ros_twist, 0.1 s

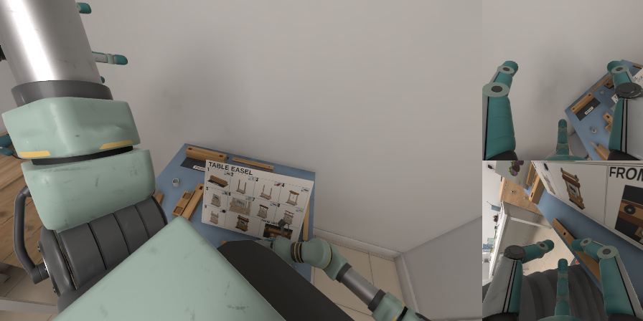R 287 160 71, -34 75 -57, 24 -52 -82, 32, tips 0 -24 146, 21 12 146, -21 12 147. L 215 594 664, 95 9 -30, 8 -100 -4, 142, tips 0 82 147, 71 -41 147, -71 -41 147. Base. Head 42 46. Camera 84 56 785, 51 46 -73, 66 -75 0

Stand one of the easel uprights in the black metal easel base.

right_twist: {linear: {x: 0.003, y: -0.012, z: -0.052}, angular: {x: -0.07, y: 0.07, z: 0.00}}
right_gripper: {position: 0.032}
right_thumb: {thumb_x: 0.000, thumb_y: 0.000, thumb_z: 0.000}
right_index: {index_x: 0.000, index_y: 0.000, index_z: 0.000}
right_middle: {middle_x: 0.000, middle_y: 0.000, middle_z: 0.000}
left_twist: {linear: {x: 0.000, y: 0.000, z: 0.000}, angular: {x: 0.00, y: 0.00, z: 0.00}}
left_gripper: {position: 0.142}
left_thumb: {thumb_x: 0.000, thumb_y: 0.000, thumb_z: 0.000}
left_index: {index_x: 0.000, index_y: 0.000, index_z: 0.000}
left_middle: {middle_x: 0.000, middle_y: 0.000, middle_z: 0.000}
cmd_vel: {linear: {x: 0.000, y: 0.000}, angular: {z: 0.00}}
head: {pan: 0.00, tilt: 0.00}
